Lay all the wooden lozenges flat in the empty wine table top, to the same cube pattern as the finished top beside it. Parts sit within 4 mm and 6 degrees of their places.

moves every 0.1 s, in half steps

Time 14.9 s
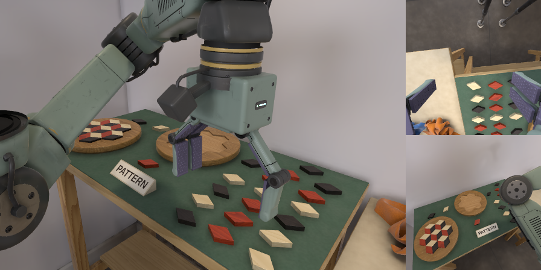C522 R510545325500600500431500572120e467510400

hold
B503503502
B509509507
B518518513
B526527519
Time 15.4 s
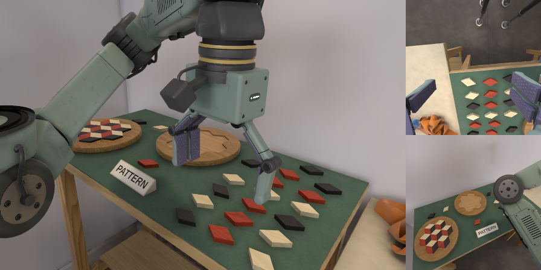C522 R509545335500600500429500570120e465510406

B532533523
B535536526
B536537526
B534535525
B530531522
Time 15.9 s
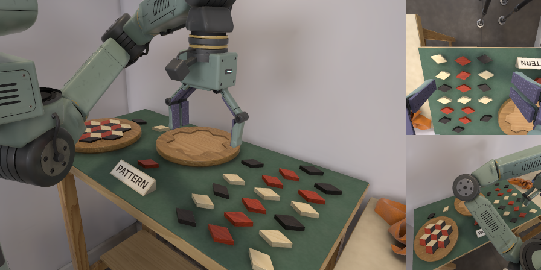C522 R504546373500600499423500563120e453510439

B523524517
B514515511
B506506505
hold
hold
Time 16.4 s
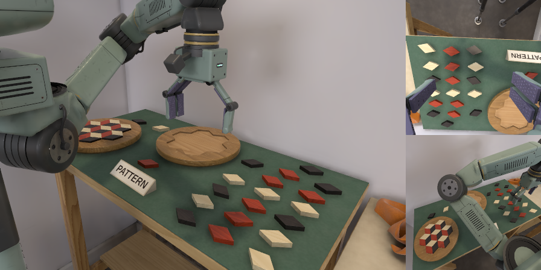C522 R502545383500600500421500561120e448510451

hold
hold
hold
hold
R509508489500492500460
R519518475500484500460e534502489
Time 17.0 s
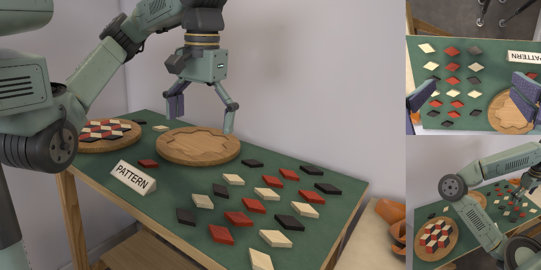C522 R502546382500600500420500560119e449510451

R533532459500478500460e560516486
R542544448500474500460e581530481
R549556440500472500460e580524473
R551562437499470498460e583532469
R550566438499468498460e575528464
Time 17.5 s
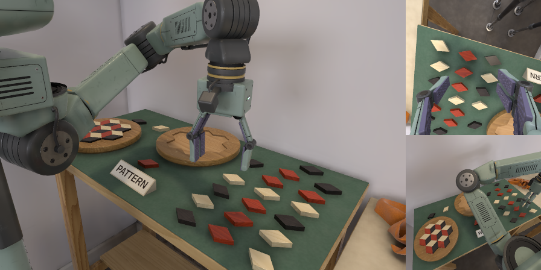C522 R513558368499600500408500539079e468516444

R549570436499466498463e569520459
R550574435499466498500e575536457
R550572438499468498500e570540458
R545568445499470498500e555524456
R540560452499472498500e543516459
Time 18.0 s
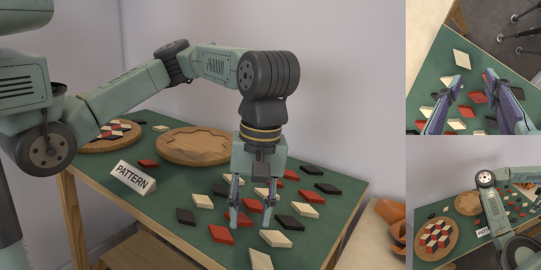C522 R526578352499600500400499510042e487523432

R529542464499478498500
R519528478499484498500
R511512491499492498500
R503504498
hold
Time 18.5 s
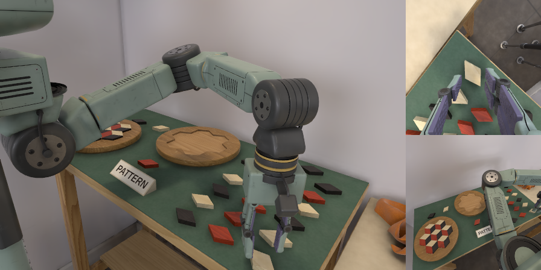C522 R531584346500600500400500497042e491525427

hold
R501518502
R503538501
R502538499
R499524498
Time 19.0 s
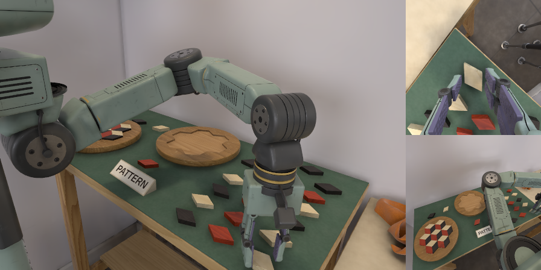C522 R531590346500600500400500497042e492528428

R500512500
R500506500
R500502500500498500500
hold
hold
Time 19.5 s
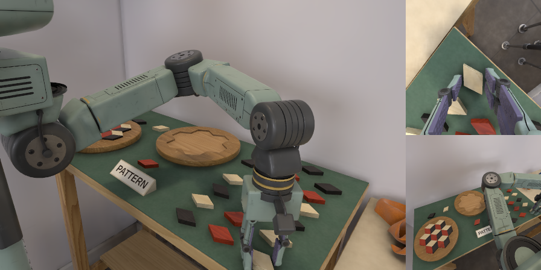C522 R531592346500600500400500496042e492528428

R500500500500500500483
hold
hold
hold
hold
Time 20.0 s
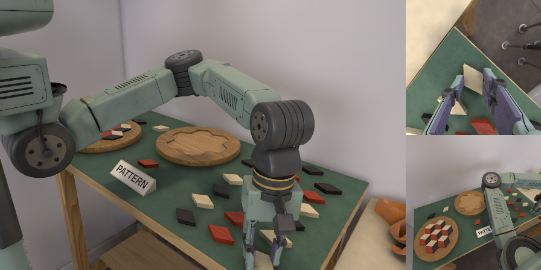C522 R531592346500600500400500496034e492528428

hold
hold
hold
R500480500
R499460503
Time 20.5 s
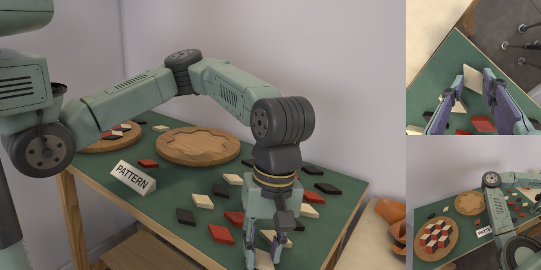C522 R531589346500600500400500497033e492528428

R498452518500498500500
R497458538500496500500
R496468565500494500500
R491478588500494500500
R490488600500492500500
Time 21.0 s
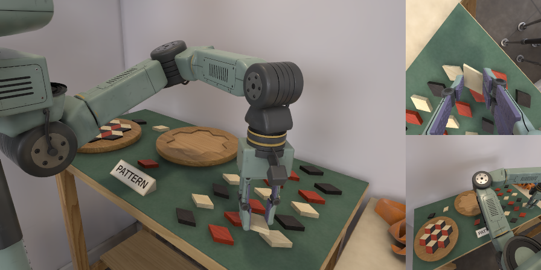C522 R530580362501600499400501492033e483524437

R489494606501492502500
R489498606501494502500
R490498608501494502500
R490500608501492502500
R492502607500492500500
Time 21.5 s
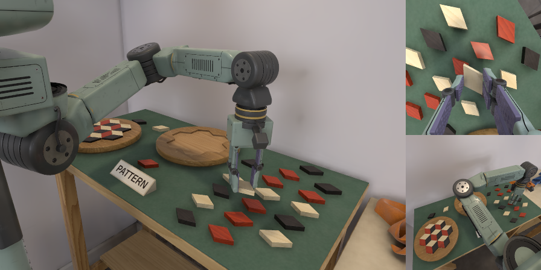C522 R527580391500600499401500485033e464527452

R491502605502494499500
R490500608503492501500
R490500608501492502500
R490500608500492500500
R490500608502494499500
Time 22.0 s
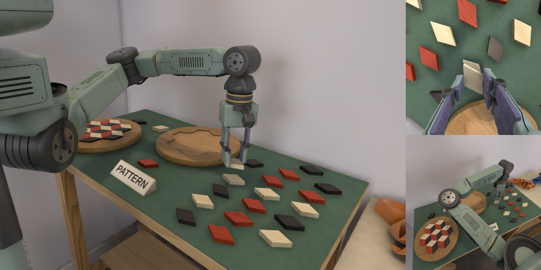C522 R524580420500600499402500479033e446531461

R491500605503494501500
R491500605501492502500
R489500606500492500500
R489500606502494499500
R491500605502494499500
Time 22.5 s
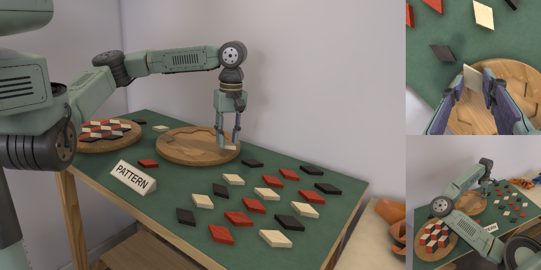C522 R522580448500600499404500473033e435534464

R490500608503492501500
R490502608503492501500
R491502595502494499500
R494504581502494499500
R496506558502494499500
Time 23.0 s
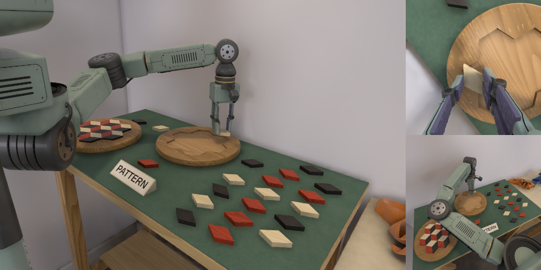C522 R520581474500600499406500467033e431536465

R498508537
R499504520
R501502504501500502500
hold
hold
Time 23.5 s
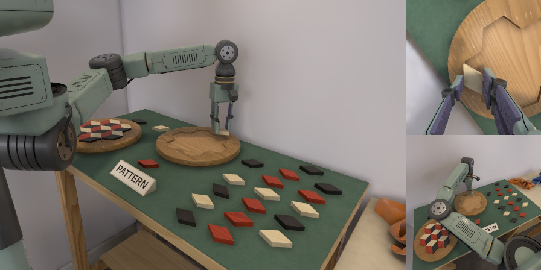C522 R520582477500600500406500466033e431536465

R499510498
R498520497
R497522499
R499518498
R500514500
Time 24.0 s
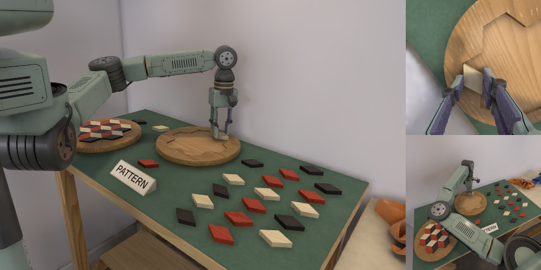C522 R519586477500600500406500466033e431538465

R500510500
R503506501
R503502501500498500510
R503502501500498500503
R503502501500500500500
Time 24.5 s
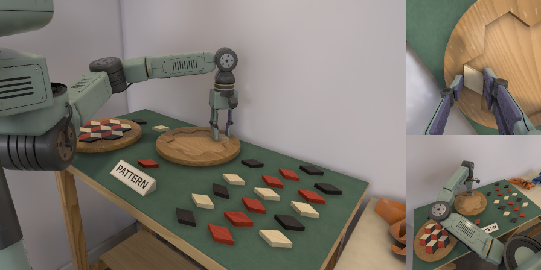C522 R520587477500600500406500465036e431539466

R500500500
hold
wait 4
R500486500
R503474498500500500506
R517472489
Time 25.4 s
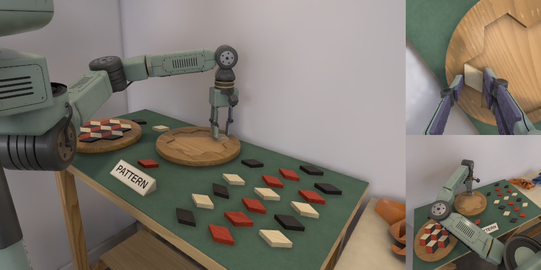C522 R520585477500600500406500465036e431538465

R532478476500498500500
R555484460500496500500
R577484446500496500500
R587490439500496500500
R589498435500496500500
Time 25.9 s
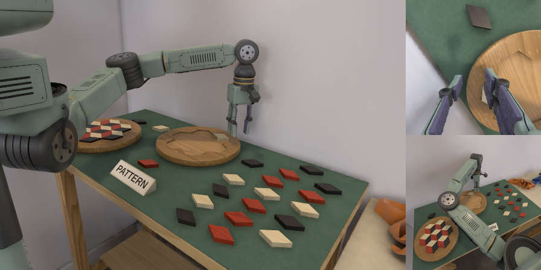C522 R536580466500600500407499462042e447535462

R591502434500496500500
R592500433
R594500435502496499500
R592500433501496497500
R591504434501496497500
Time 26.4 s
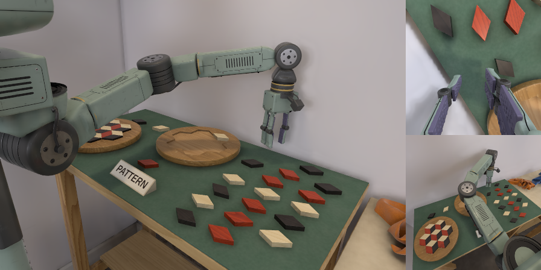C522 R560580448499600499409499459042e472534450

R594508435
R585516440502496499500
R572520449
R552518463
R535512477501498497500
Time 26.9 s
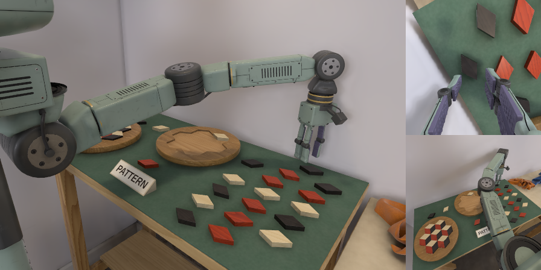C522 R581584433499600500410499457042e492537432

R518506491
hold
hold
hold
R498518501
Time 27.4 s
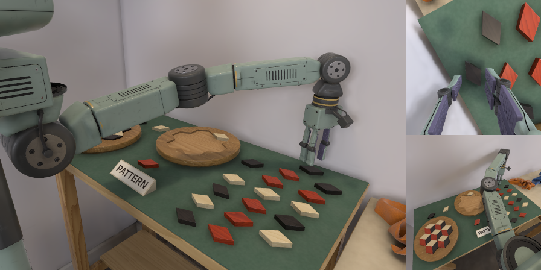C522 R583585432500600500410500456042e494537430

R498536501
R499538503
R501526502
R500514500
hold
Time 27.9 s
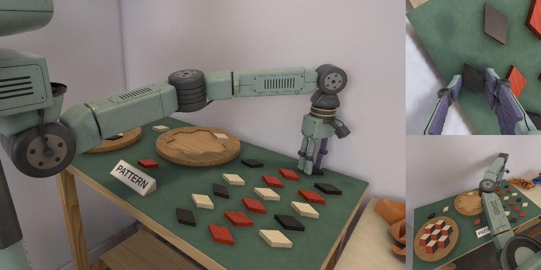C522 R583592432500600500410500456043e493541432

hold
R500500500500498500483
hold
hold
hold
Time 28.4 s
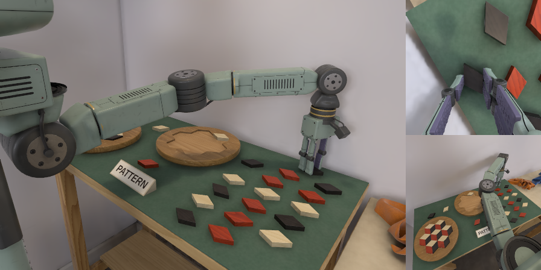C522 R583592432500600500411500455034e493541432

hold
hold
R500500500500500500491
hold
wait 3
R500482500
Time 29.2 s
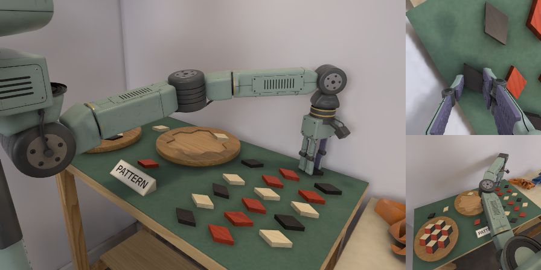C522 R583592432500600500411500455033e493541432

R498462501
R484452508500490500500
R466454518500476500500
R440466533498468501500
R421478544498466501500
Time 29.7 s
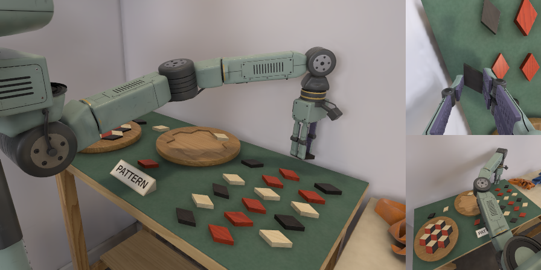C522 R574581437501600500420501440033e486535438

R409490551498464501500
R405494552498464501500e409498569
R403498553498464501500
R403500553498464501500
R403500556499464503500
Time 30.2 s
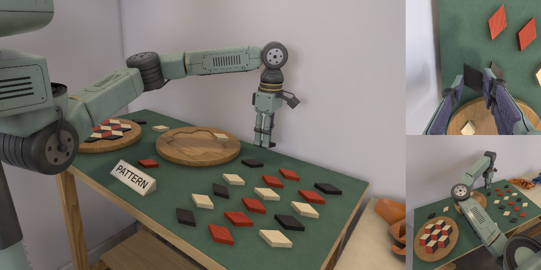C522 R548580451501600500444501417033e461533456

R403500553499466503500
R403502553499464503500
R405502552498464501500
R413502549498466501500
R427504542498470501500
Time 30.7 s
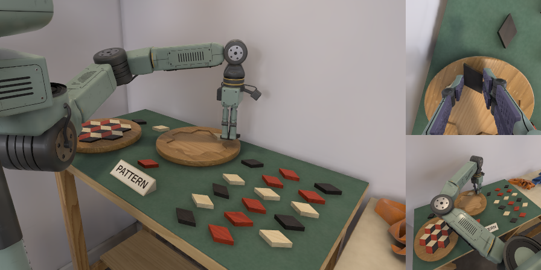C522 R524580465501600500473500404033e436532463

R446508531501476502500
R465508519501482502500
R484504508
R495502503
hold
hold
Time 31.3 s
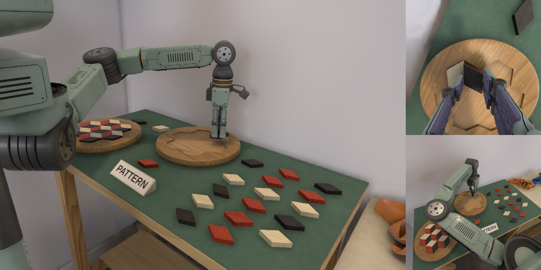C522 R517582468500600500483500401033e428532464

R500510500
R500518500
R500518500
R500510500
R501506504
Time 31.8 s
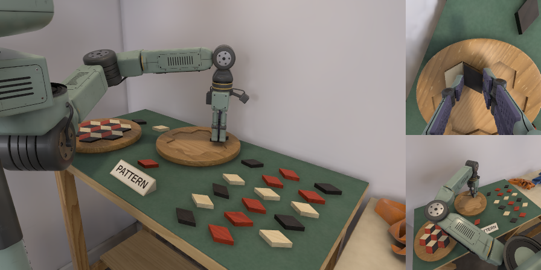C522 R517585468500600500483500401033e428534465

R502504506
R501504504
R501506502
hold
R502502499
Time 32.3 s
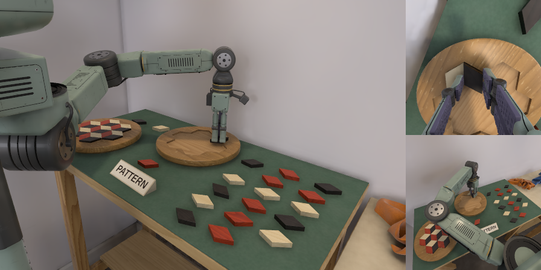C522 R518586469500600500483500401033e428534465

hold
R502502499499500498510
R502502499499500498503
hold
hold
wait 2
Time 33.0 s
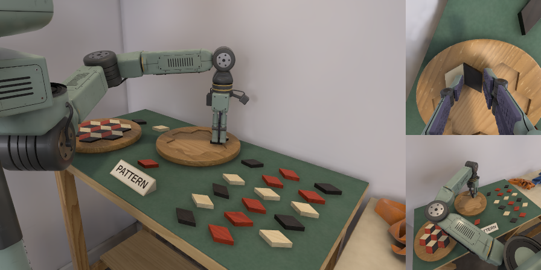C522 R518586469501600500483500401036e428534465

R500488500
R503476498500500500506
R514472488500502500500
R528478474500506500500
R549486455500508500500
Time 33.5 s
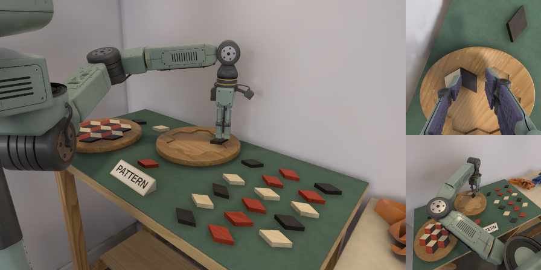C522 R522581465501600500480500402042e431532464

R567494438500508500500
R578498426500508500500
R580500425500508500500
R581500424500508500500
R581500424500508500500
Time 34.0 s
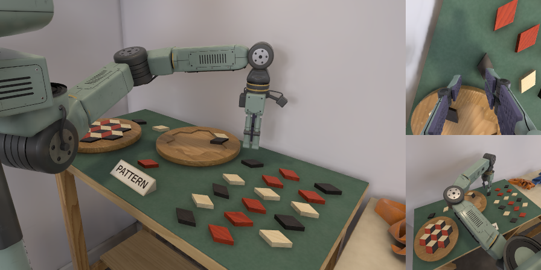C522 R543580445500600500473500404042e452531459

R581502424500510500500
R580508425499510498500
R572516432501508497500
R560520443502506499500
R546518457500506500500
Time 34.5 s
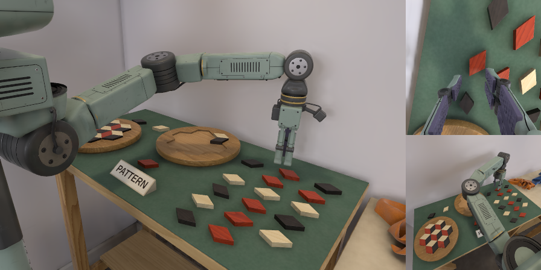C522 R562584427499600500466500406042e473532448

R532512472499504498500
R515506487
hold
hold
R498518501
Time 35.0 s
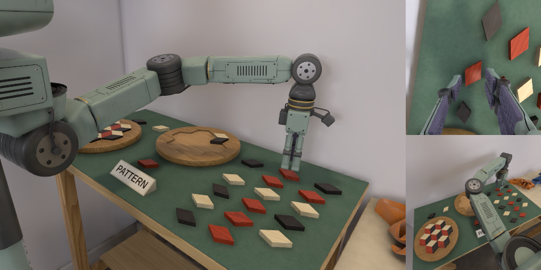C522 R565585425500600499465500406042e477533446

R500536500
R501538502500502500500
R501526502
R500514500
hold
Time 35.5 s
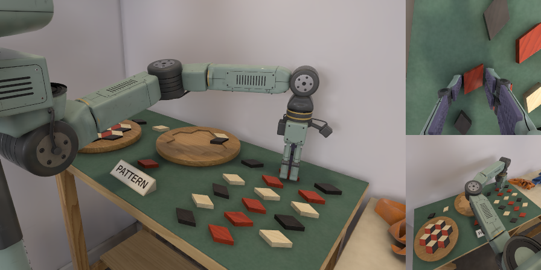C522 R565592425500600500464500407042e477537447

hold
R500500500500500500483
hold
hold
hold
hold
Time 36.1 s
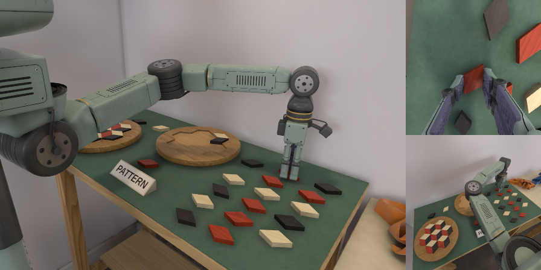C522 R565592425500600500464500407034e477537447

hold
hold
hold
R500480500
R498460501
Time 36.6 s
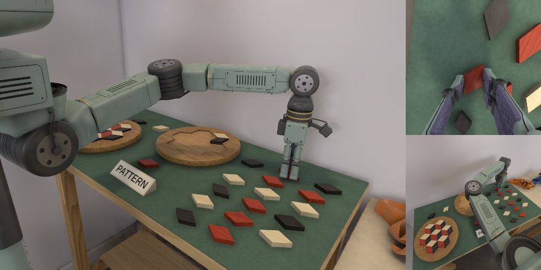C522 R565591425500600499464500407033e477536447

R486452512500510500500
R472458526500520500500
R451466545500528500500
R435478561500532500500e434498542
R424488570500532500500e425506546
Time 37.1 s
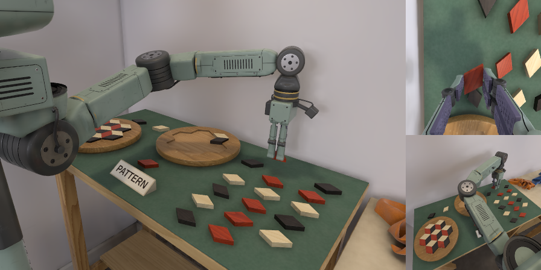C522 R555581434501600500447500415033e467532452

R423496571499532503500
R421500572499532503500
R423500571501532502500
R421500572500530500500
R419500574498530501500
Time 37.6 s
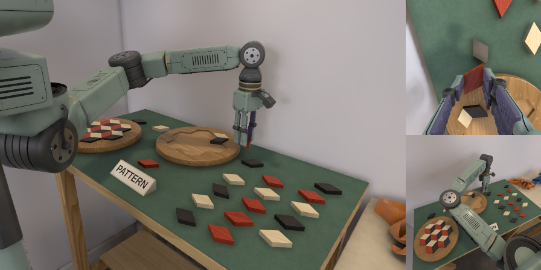C522 R534580453501600500424501435033e445534462

R419500574499532503500
R421500572501532502500
R430502564501530502500
R440504555501528502500e445500504
R456506542500524500500e456486498
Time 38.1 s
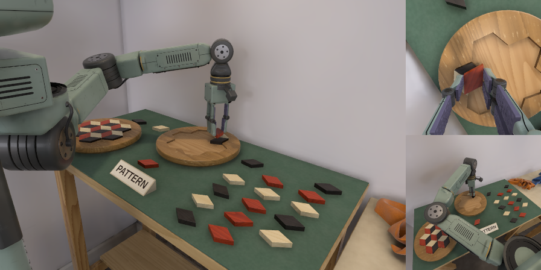C522 R514581471500600500409500458033e426536465

R470508527500516500500e469484497
R486506512
hold
R500500500
hold
R500502500
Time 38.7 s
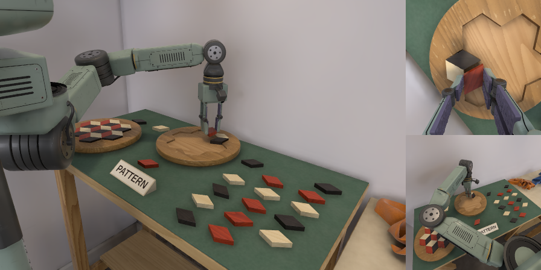C522 R510582475500600500406500465033e422534465

R502510499
R502518499
R500516500
R500510500
R502506499
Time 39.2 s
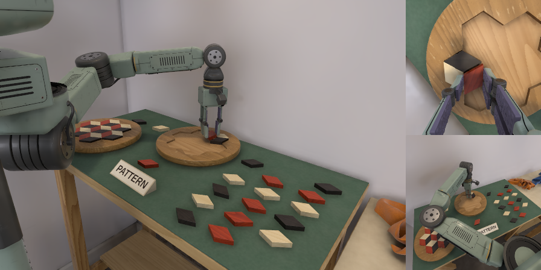C522 R511585475500600500406500465033e421536465

R505504497
R503504498500502500500
R502504499
hold
hold
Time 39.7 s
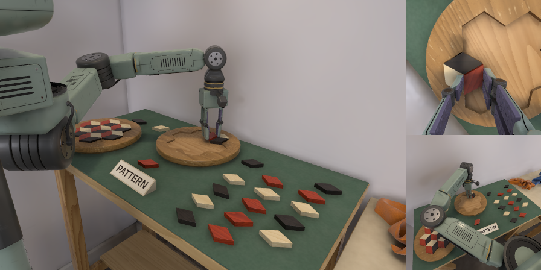C522 R511586474500600500406500466033e422536465

R503500501
R503500501500500500510
R500500500500500500503
hold
hold
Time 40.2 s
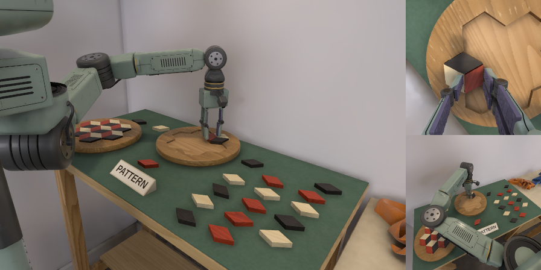C522 R511586474500600500406500466037e422536465

hold
hold
hold
R500488500
R502474496500500500506
R510472483
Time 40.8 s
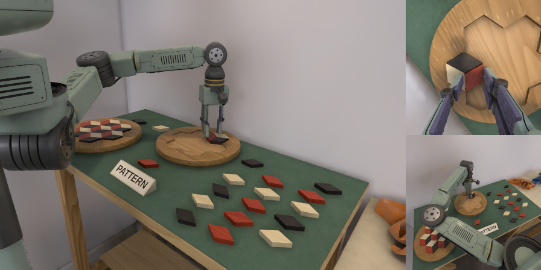C522 R512582474500600500406500466038e422535465

R520480465
R535490441500502500500
R547494420
R554496408500502500500
R556498404
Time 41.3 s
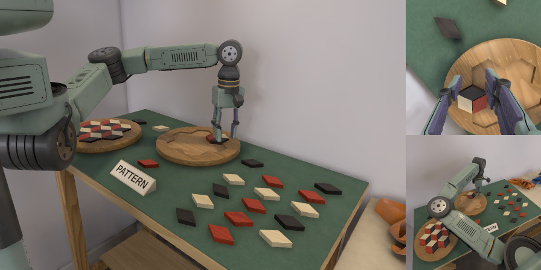C522 R523580455500600500406500467042e432532464

R558500400
R557502399500502500500
R557500402
R558500403499502498500
R558500403
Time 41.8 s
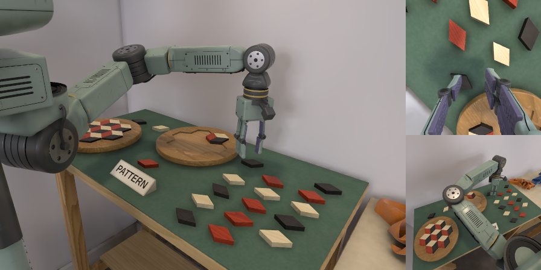C522 R538580428500600500405500468042e451529459

R558500400497502499500
R557500402500502500500
R557500402500502500500
R558504403
R556508404499502498500
